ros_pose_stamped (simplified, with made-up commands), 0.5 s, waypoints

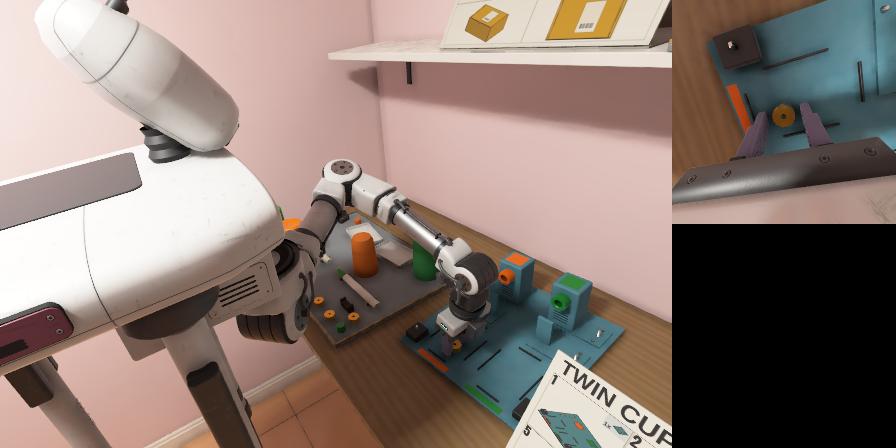R 591 -71 831, -1 21 -98, 100 6 0, 43. Base. Camera 141 -529 1508, 37 80 -48, 86 -48 -15
pose: {position: {x: 0.5912, y: -0.0715, z: 0.8309}, orientation: {x: -0.682, y: -0.724, z: -0.072, w: 0.076}}
gripper: {position: 0.0432}
base: {forward: 0.0000, left: 0.0000, turn_left: 0.000}

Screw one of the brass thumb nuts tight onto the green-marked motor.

pose: {position: {x: 0.5911, y: -0.0717, z: 0.8312}, orientation: {x: -0.683, y: -0.723, z: -0.072, w: 0.076}}
gripper: {position: 0.0003}
base: {forward: 0.0000, left: -0.0001, turn_left: 0.000}
